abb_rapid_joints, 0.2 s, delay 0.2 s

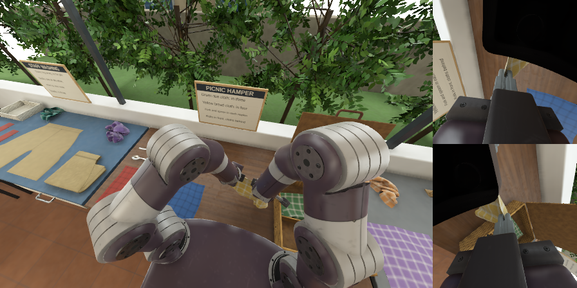R joints -31 19 6 148 55 -28 -101, 365 -105 256, 52 -13 -84, 82 -21 54, 2. L joints -34 -9 54 111 55 -13 -128, 394 17 253, 53 -14 -84, -81 20 -55, 5. Torso joints 804. Base. Head 15 48. Camera 18 20 878, 64 17 -74, 26 -97 0
T_ROB_R: MoveAbsJ [-31.4,18.5,6.1,147.8,55.5,-28.0,-101.4], vmax, fine, tool0;
T_ROB_R: g_MoveTo 2.1;
T_ROB_L: MoveAbsJ [-33.6,-8.7,53.6,110.6,55.5,-12.8,-128.2], vmax, fine, tool0;
T_ROB_L: g_MoveTo 4.7;
Set_torso [803.8];
Set_base [0.0,0.0,0.0];
Set_head [15.0,48.1];

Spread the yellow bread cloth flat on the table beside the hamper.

T_ROB_R: MoveAbsJ [-16.9,12.1,9.7,146.8,27.2,-29.2,-97.8], vmax, fine, tool0;
T_ROB_R: g_MoveTo 0.0;
T_ROB_L: MoveAbsJ [-42.4,-0.5,41.4,113.1,73.1,-24.4,-129.8], vmax, fine, tool0;
T_ROB_L: g_MoveTo 6.4;
